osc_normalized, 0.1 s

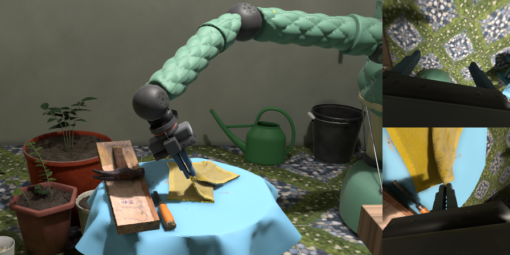R 579 -956 500, 1 48 -88, 3 88 48, 4. L 763 -13 650, 0 0 -100, 0 -100 0, 110. Camera 1724 -1057 1016, -94 8 -33, 8 100 3

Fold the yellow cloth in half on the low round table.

[0.001, -0.040, -0.050, 0.031, -0.006, 0.007, 0.90, 0.000, 0.000, 0.000, 0.000, 0.000, 0.000, -1.00]
